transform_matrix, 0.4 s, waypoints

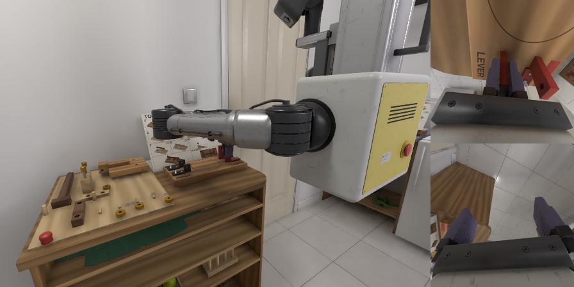R 388 -385 268, 0 0 -100, -82 -57 0, 94. L 481 90 79, 0 0 -100, 100 -1 0, 12. Base. Camera -252 589 367, 83 -49 -26, -51 -86 -2
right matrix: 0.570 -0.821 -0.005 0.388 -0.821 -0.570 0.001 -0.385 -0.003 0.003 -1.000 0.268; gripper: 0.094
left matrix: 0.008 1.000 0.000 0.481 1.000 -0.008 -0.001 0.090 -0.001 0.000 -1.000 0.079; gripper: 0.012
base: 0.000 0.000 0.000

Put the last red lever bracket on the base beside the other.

right matrix: 0.570 -0.821 -0.005 0.388 -0.821 -0.570 0.001 -0.384 -0.003 0.003 -1.000 0.268
left matrix: 0.009 1.000 0.000 0.481 1.000 -0.009 -0.003 0.090 -0.003 0.000 -1.000 0.075; gripper: 0.022
